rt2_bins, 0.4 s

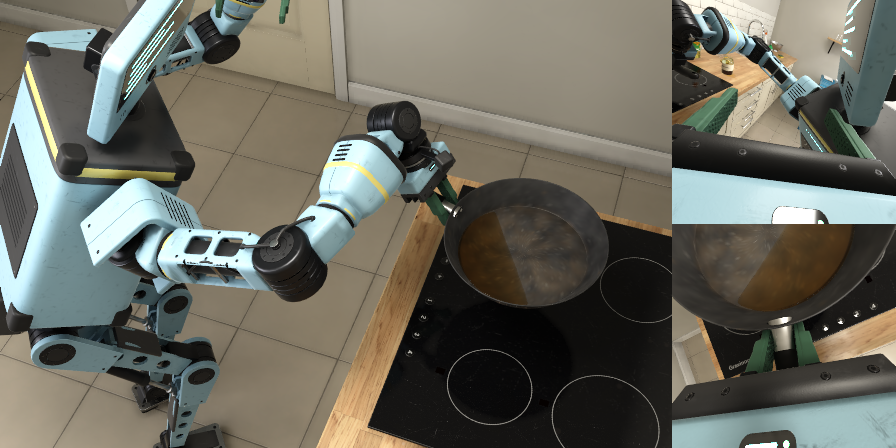R 604 -428 179, 32 -47 -83, -84 -53 -2, 25. L 417 42 366, -47 -88 -7, -88 46 12, 110. Camera 69 -1307 1438, 21 59 -78, 91 -40 -5

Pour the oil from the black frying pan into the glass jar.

0 72 84 148 135 122 126 254 128 128 128 128 128 128 0
